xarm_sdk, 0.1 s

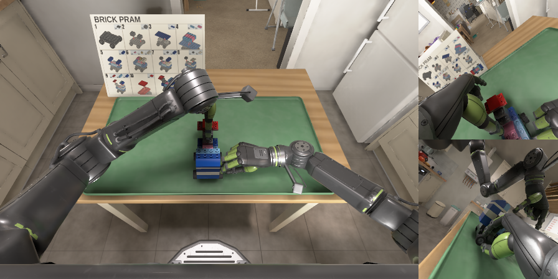R 369 -54 34, -1 70 -71, -1 71 70, 12, tips 15 33 125, 24 60 125, 6 60 126, -10 40 66, -21 39 59. L 473 3 155, -1 -3 -100, -100 -1 1, 72, tips 16 12 123, 15 -105 124, 6 -43 74, -10 -40 66, -21 -39 60. Base. Head 0 55. Camera 94 -1 594, 57 0 -82, 0 -100 0
right.set_servo_cartesian([368.6, -54.0, 33.6, 135.4, 0.1, -179.3])
right.set_gripper_position(107)
right.move_thumb(15.4, 33.1, 124.7)
right.move_index(24.3, 60.2, 125.2)
right.move_middle(6.4, 60.3, 125.7)
right.move_ring(-10.1, 40.4, 66.1)
right.move_little(-21.3, 39.4, 59.4)
left.set_servo_cartesian([472.7, 3.2, 155.2, 179.6, -1.8, -89.2])
left.set_gripper_position(633)
left.move_thumb(15.5, 12.1, 122.8)
left.move_index(15.3, -105.4, 123.6)
left.move_middle(6.2, -43.5, 74.1)
left.move_ring(-9.8, -40.4, 65.8)
left.move_little(-21.0, -38.7, 59.9)
base.move(0.0, 0.0, 0.0)
head.move(0.0, 55.1)

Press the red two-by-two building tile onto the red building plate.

right.set_servo_cartesian([368.6, -55.5, 30.1, 135.9, 0.1, -179.4])
right.set_gripper_position(0)
right.move_thumb(15.4, 33.3, 124.1)
right.move_index(22.4, 52.9, 122.8)
right.move_ring(-10.1, 40.6, 65.8)
right.move_little(-21.0, 39.5, 59.5)
left.set_servo_cartesian([472.7, 3.4, 162.1, 179.5, -2.3, -88.7])
left.set_gripper_position(513)
left.move_thumb(15.5, -2.9, 124.8)
left.move_index(15.3, -90.4, 125.6)
left.move_middle(6.3, -43.5, 74.2)
left.move_ring(-9.9, -40.5, 65.1)
left.move_little(-20.8, -38.6, 60.0)
base.move(0.0, 0.1, 0.0)
head.move(0.1, 55.0)
